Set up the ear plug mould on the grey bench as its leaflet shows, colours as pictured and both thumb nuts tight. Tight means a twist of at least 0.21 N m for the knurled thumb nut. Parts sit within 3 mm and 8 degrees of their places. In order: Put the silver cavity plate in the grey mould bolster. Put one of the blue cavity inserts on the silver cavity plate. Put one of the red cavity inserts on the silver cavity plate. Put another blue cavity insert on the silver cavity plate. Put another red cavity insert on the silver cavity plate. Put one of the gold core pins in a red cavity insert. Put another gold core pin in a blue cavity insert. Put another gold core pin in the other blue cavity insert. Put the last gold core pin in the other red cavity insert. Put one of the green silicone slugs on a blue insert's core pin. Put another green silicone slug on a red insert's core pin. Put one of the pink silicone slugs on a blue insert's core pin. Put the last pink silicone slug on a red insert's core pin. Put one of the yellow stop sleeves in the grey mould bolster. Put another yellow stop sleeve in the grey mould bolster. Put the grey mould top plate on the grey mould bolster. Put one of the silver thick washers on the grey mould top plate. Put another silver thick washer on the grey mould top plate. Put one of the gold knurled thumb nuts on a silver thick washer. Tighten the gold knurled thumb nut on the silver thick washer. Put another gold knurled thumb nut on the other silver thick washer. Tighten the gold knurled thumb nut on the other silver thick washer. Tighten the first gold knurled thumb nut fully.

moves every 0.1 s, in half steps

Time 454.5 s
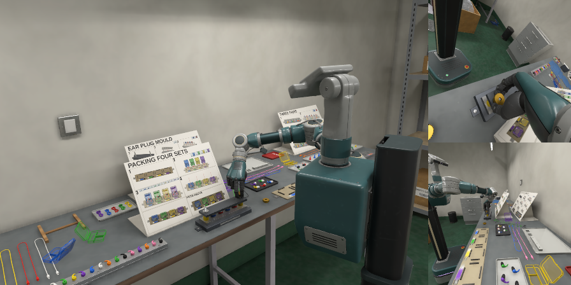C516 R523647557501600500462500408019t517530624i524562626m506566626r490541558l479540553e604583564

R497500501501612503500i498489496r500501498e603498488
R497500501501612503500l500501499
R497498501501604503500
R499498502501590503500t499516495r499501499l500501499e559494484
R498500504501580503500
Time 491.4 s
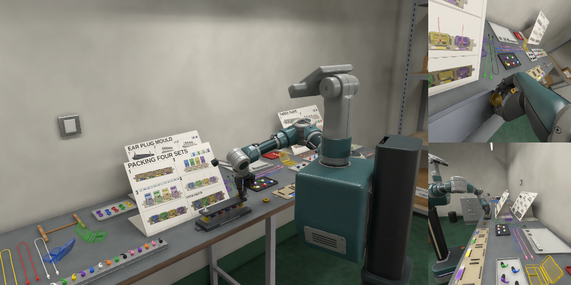C516 R524648557499600500535500594016t508529623i525562625m505557623r489543556l478542551e591582563

R498498499500556500500t512522493i497488496m500495498e453466488
R499498497500552500500e455468487
R496496500500532500500t516521493
R493496501500512500500
hold
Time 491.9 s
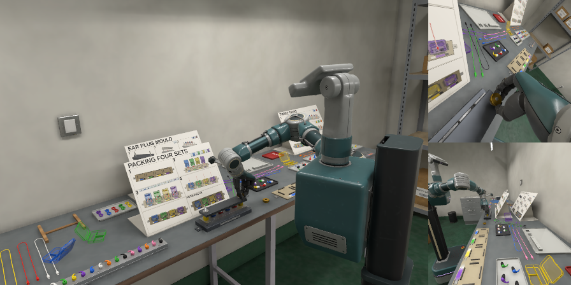C516 R524648556500600499560500580012t507531622i524562625m506556623r489543556l478542551e583576561

Rt517520493i498487495
Rt514519494
Rt509509498i499494498m500498499
Rt500499500i499500500m500501500
Ri500501500
Rt501499500i500502500m500502500
R496496500t503498500i500502500m500502500
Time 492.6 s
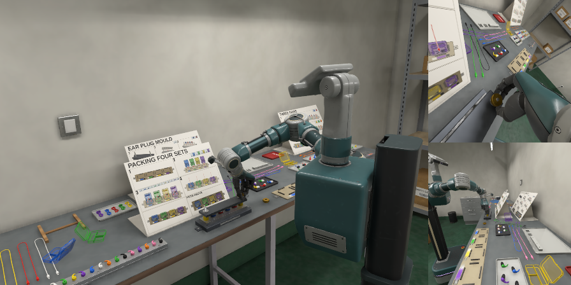C516 R524648557500600499560500580016t504529622i524564625m506558623r489543556l478542551e583576561

R496496498502500501500t503497500i500503500m500503500
Rt507491501i500508500m500512501r500500503l500499501
Rt510491502m501515501r500500504l501498505
Rt511492502m501513502r500499503l501497505
Rt505499501m501504501r500498506l501498505
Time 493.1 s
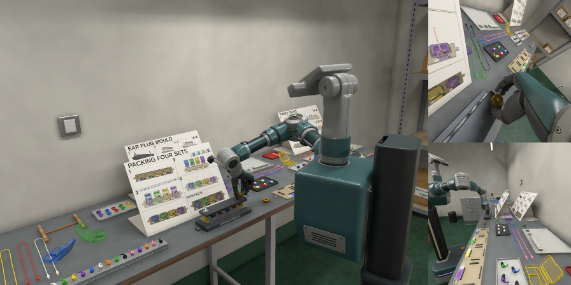C516 R523648557500600500560500580039t514519624i524572625m506574624r490543560l478540555e583576561

Rt501502500m500499501l500500503
Rr500500503l500501503
R498498499500480500500r500500502l501500502
R497498501500448500500l501500501e531488503
R497498501502426501500l501500501
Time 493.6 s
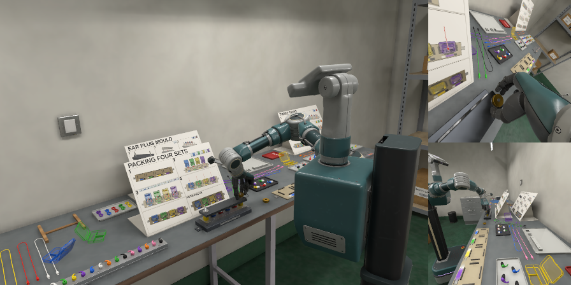C516 R523648558500600500547500588037t515521624i524572625m506573625r490541565l479539559e585575561

R496496498502418501500r500499501l500500501
R496496498503416499500
R498498499503418499500e578500506
R498498499502438501500
R499496497500468500500
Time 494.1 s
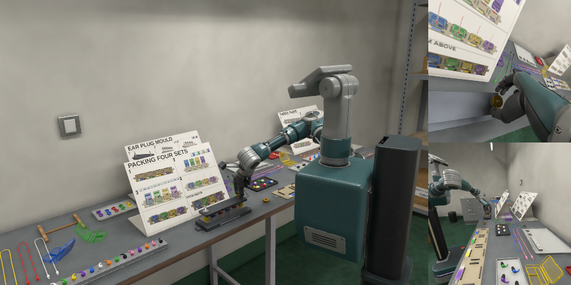C516 R522648558500600501481499598037t515521624i524572625m506573625r490540566l478539560e601575563

hold
hold
hold
Rt500503500i500497500m500496500
Rt500504500i500495500m500495500
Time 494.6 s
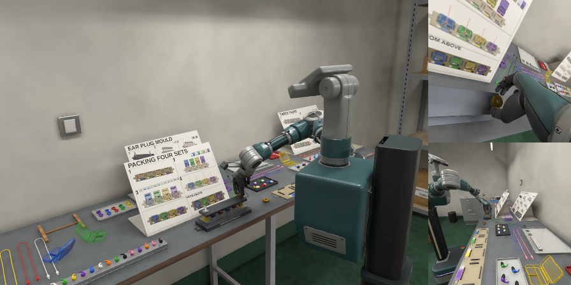C516 R522647558500600501477499597034t515521624i524571625m506571626r490540566l478539560e602575563

Rm500495500
Rt500499500i500495500m500495500
Ri500495500m500495500
Ri500495500m500495500
Ri500495500m500495500
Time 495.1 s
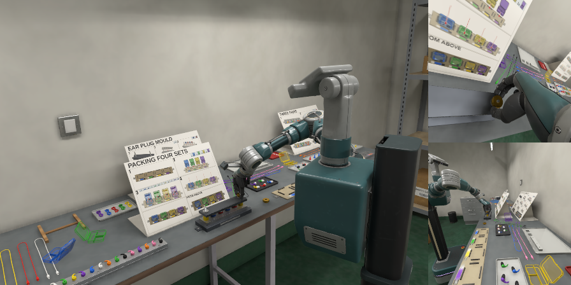C516 R522647558500600501477499597027t515521624i524563625m506563626r490540566l478539560e602575563

Ri500495500m500495500
Ri500495500m500494500
Ri500495500m500500499
Rt500509499i499497499m500495498
Rt501523495i498491497m499490495r500500497l501500498
Rt502527493i497489495m499487494
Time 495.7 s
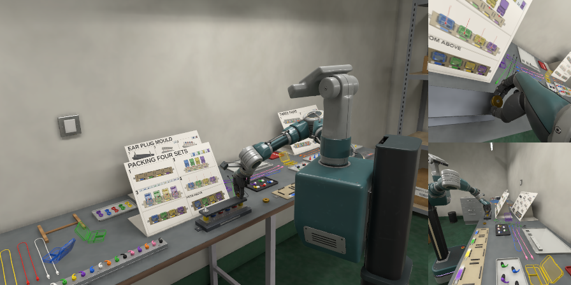C516 R522647558500600501477499597021t515523624i524559626m506560626r490540565l479539559e602575563

Rt502525493m499487494r500500497l501500497
R501500498500506500500t502526493i497487495m500485494r500500497l501500497
R501500498499522502500
R501498498499540502500r500500497l500500498
R502500496500550500500t504528491i498486495m499484493r500500497l500500498
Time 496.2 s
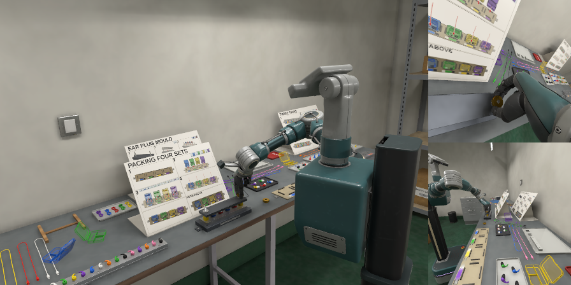C516 R522647558499600500496500600020t512523624i524558625m507560626r490540561l479539555e599575563

R502500496500550500500t506531489i497485494m498482491l500500498e451496496
R502500496500550500500t509534487i496484493m498480490r500501497l500501498
R502498496500550500500t512535487i496484493m498479489l500501498
R502498496500550500500t514535487
R500498496500550500500t516535487r500501499l500501499
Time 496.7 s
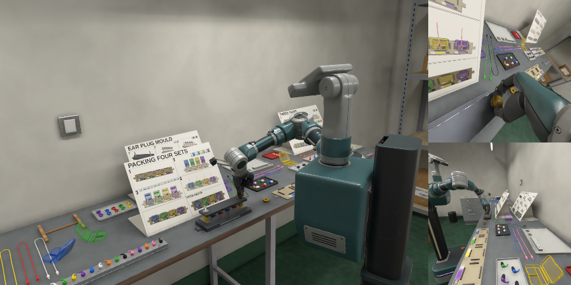C516 R523648558499600501538500592018t506525623i526556625m511560626r490541557l478540552e588575562

R497498497500550500500
R498498495500546500500t519535486m494478488r500501499l500501499e472500494
R497498497499528502500
Rt522535486i495485493m495477487r500502499
hold
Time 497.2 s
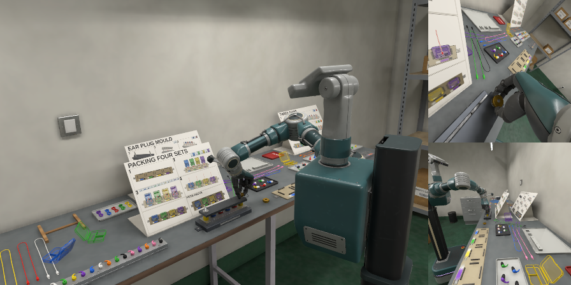C516 R523648558500600501560499580017t507526623i526556625m504560626r490542556l478542551e583575561

Rt523535486i494483492m500478489
Rt520534487m501480490
Rt511517496i497491497m500490496
Rt499500500i501498500m499500500
Rt499499500i502500500m500501500
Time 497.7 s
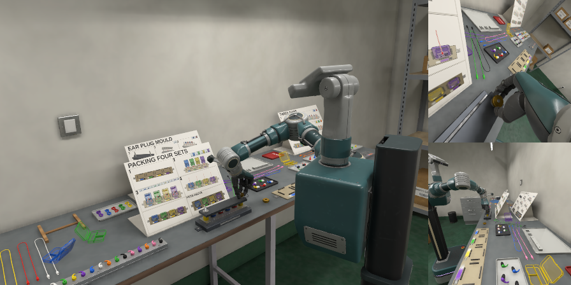C516 R523648558500600501560500580020t506524624i525559626m504561627r490543556l478542551e582575561

Rt500499499i501501499m500501499
Rt501498499i501501499m499501499
Rt501497499i501502499m499502499
Rt505493501i500513500m500510499r500499502l500499501
Rt506492501i499516500m501515498r500498506l501498505
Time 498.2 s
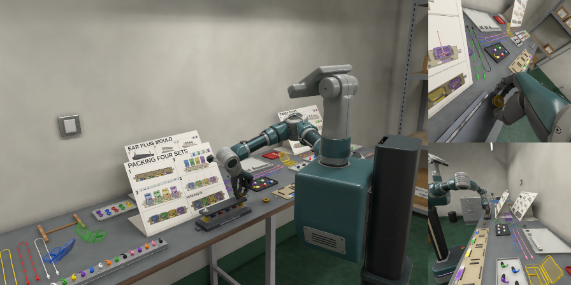C516 R522648558499600501560500580034t509519623i526567625m504569625r490542557l478541552e582575561

Rt506496501i499512500m503511499r500498504l501499504
Rt504501501i498505500m502504500r500497504l501498504
Rr500498504l501498503
hold
Rt501501500l500500502
Rr500501502
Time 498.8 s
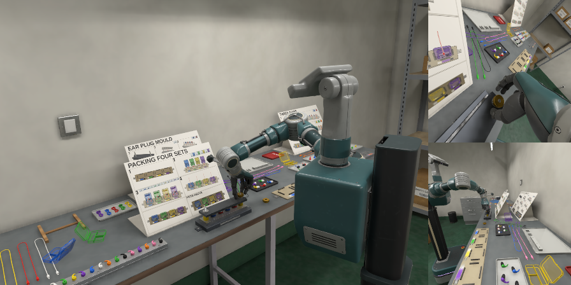C516 R522647558499600501560500580042t514518624i524575625m506576625r490539564l479538558e582575561

R500490496
R502476496l500501501e501470494
R505466498500490500500e513462495
R514464504500474500500e533470499
R524476510501454498500e560488507
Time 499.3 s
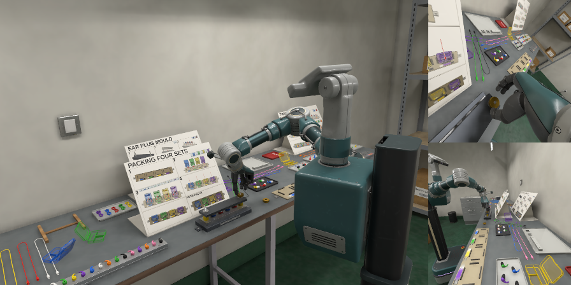C516 R523642558499600500553500584042t515518624i524575625m506576625r490540566l479539559e585570560

R530490515503436499500e585498511
R534502517501424498500e604520512
R536506518500420500500e617532507
R538508519500420500500e627538499
R536506518502420501500e632538488
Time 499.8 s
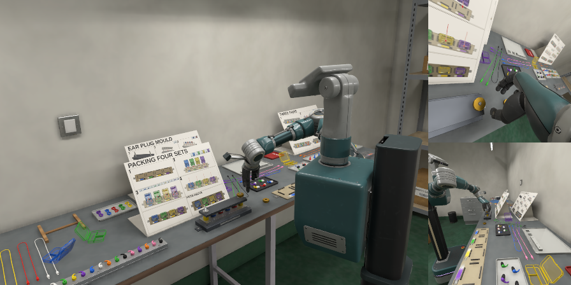C516 R532642563500600500493500600042t515518624i524575625m506576625r490540566l479539559e611574562

R536506518503420499500
R536506518502420501500
R536508518500420500500
R536508518500418500500
R536506518500420500500
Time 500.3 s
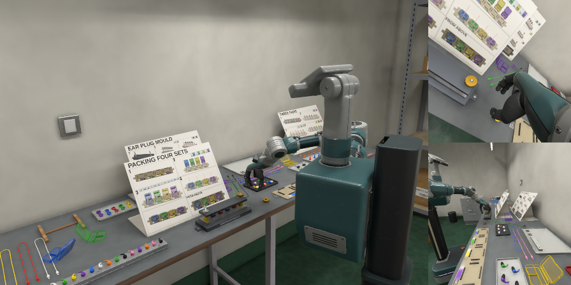C516 R541644568500600500430500571042t515518624i524575625m506576625r490540566l479539559e641587554

R536506518502422501500
R533506519502422501500
R533506519502422501500
R531518518500426500500
R530540515500432500500
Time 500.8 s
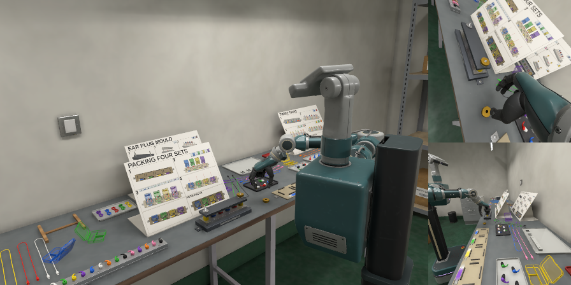C516 R549646574499600500401499512042t515518624i524575625m506576625r490540566l479539559e652593548

R524556510502448501500
R511556505502470501500
R503544499
R502522496501498498500
R502506496
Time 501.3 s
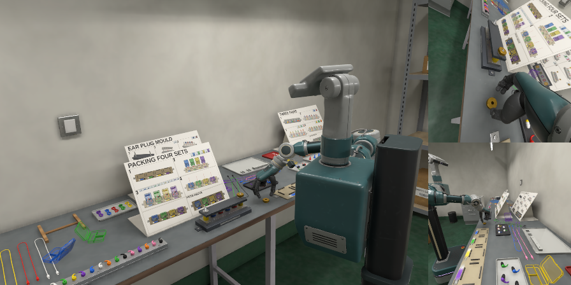C516 R552658576499600500401499488042t515518624i524575625m506576625r490540566l479539559e650593549

hold
hold
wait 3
R504518500
R506534501
R507538499
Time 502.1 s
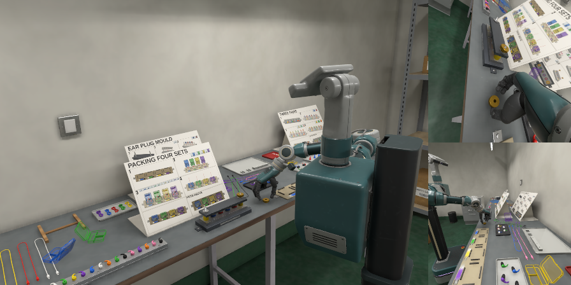C516 R553661576500600500401500488042t515518624i524575625m506576625r490540566l479539559e649593550

R503526497
R502514496500500500500
hold
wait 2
R501502498
R502498496
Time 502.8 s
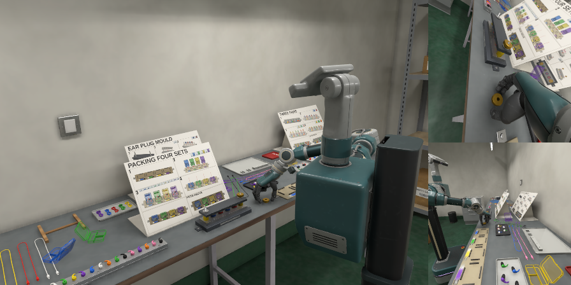C516 R553664576500600500401500488042t515518624i524575625m506576625r490540566l479539559e649592550

hold
hold
hold
Rt500505500i500496500m500495500
hold
Ri500496500
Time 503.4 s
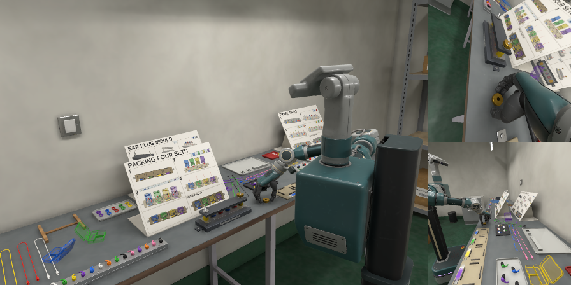C516 R553664576500600500401500488036t515521624i524572625m506572625r490540566l479539559e649593550

Rt500504500i500496500m500495500
Rt500504500i500496500
Rt500504500i500496500m501495500
Rt500504500i500496500m501495500
Rt500504500i500496500m500495500
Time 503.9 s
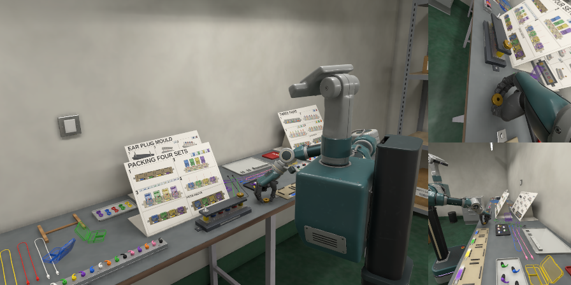C516 R553664576500600500401500488026t515525624i524567625m507566625r490540566l479539559e649593550

Rt500505500i500496500m499500500
Rt500502499i499500500m500499499
Rt501508498i499498499m500496498r500500499l500500499
Rt501514496i499495498m500493498r500500497l500500497
R499492497t501513497m500494498l501500497
R499476497r500500497
R501456498i499494499r500500497l501501498
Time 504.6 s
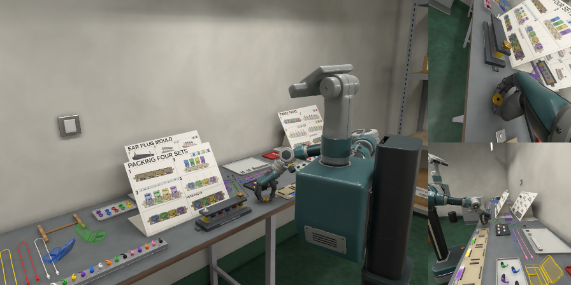C516 R553663576500600500401500488022t515527624i524565625m506564625r491540563l479539556e649593550

R502438496t501512497l500501498
R498418495500498500500t501513497m499494498r500500497l500500498
R494398493500494500500r500500497l500500498
R478400481500478500500t501514496i499493498m500493498l500501498
R452422464501452498500t501515495i499492497m500492497r499501498l500501498
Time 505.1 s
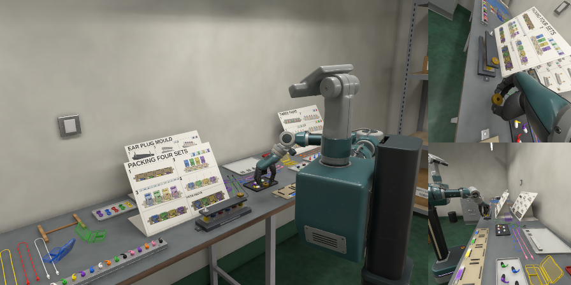C516 R552642575499600500402499482021t515528624i524565625m506564625r491540558l479540553e650592549

R430452450501432498500t501516495
R420478443501422498500l500501499
R419494441500420500500i499492498r500501499l500501499
R417498440500418500500
R417496440500418500500e368470532
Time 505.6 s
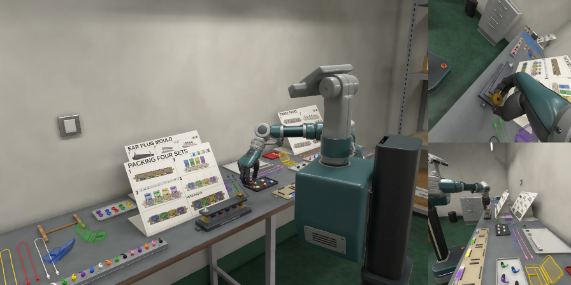C516 R532636561500600500433500426021t515528624i524565625m506564625r490541557l478542551e625583561

R417496440500418500500t502516496r500502499e357474523
R418496443500420500500e355482511
R419498441500420500500e350492500
R419498441500420500500e349496486
R419498441503420499500e351496472
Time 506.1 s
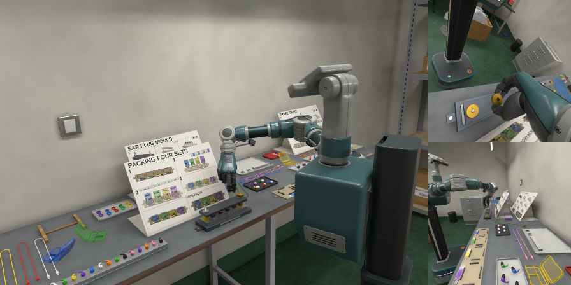C516 R511636547500600500499500400021t515528624i524565625m506564625r490543556l478542551e588578562

R419496441503420499500e350502459
R419496441502418501500e354504445
R419498441500420500500e358508431
R422502444500424500500e367508420
R439516456503440499500
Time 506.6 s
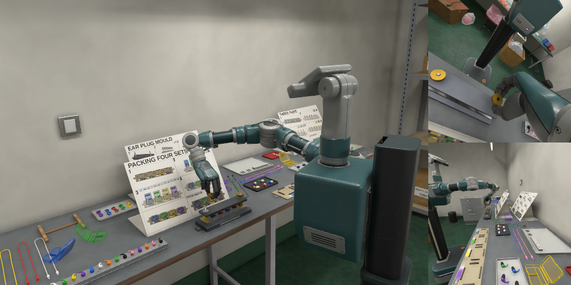C516 R491636532500600499564499423021t515528624i524565625m506564625r490543556l478542551e552579547

R465534474502464501500
R491536492502486501500
R501520498
hold
hold
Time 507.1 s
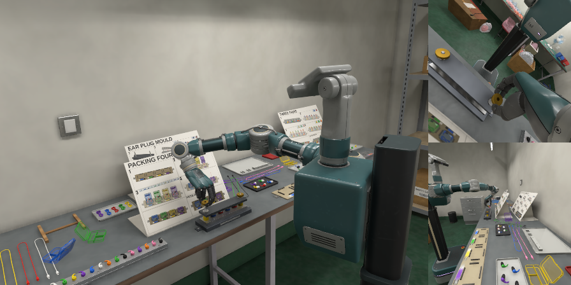C516 R486642529500600500575500434021t515528624i524565625m506564625r490543556l478542551e545582542

hold
hold
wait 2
R501506494
R501514492
R501516492
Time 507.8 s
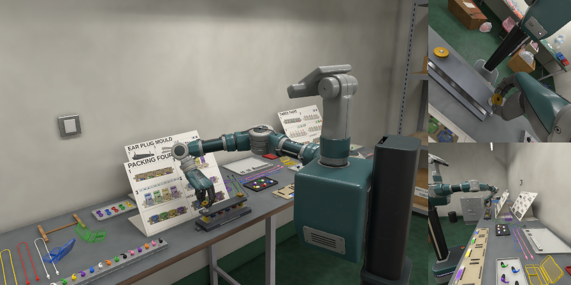C516 R486643528500600500575500434021t515528624i524565625m506564625r490543556l478542551e545583542

R502510494
R502506496
hold
hold
hold
